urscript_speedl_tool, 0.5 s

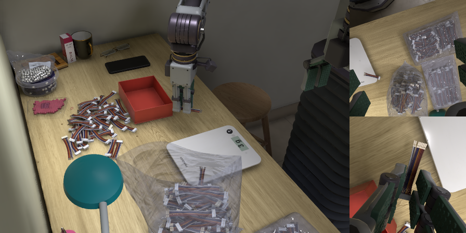R 28 646 858, 0 100 0, -26 0 -97, 17. L 283 392 519, 0 100 0, 42 0 -91, 112. Camera 1496, 0 63 78, 100 -1 0

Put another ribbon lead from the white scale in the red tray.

speedl(in_tool([-0.179, -0.095, -0.007, 0.01, 0.00, -0.69]), a=5) # right
rq_move(239) # right
speedl(in_tool([0.000, -0.001, 0.000, 0.00, 0.00, 0.00]), a=5) # left
rq_move(0) # left
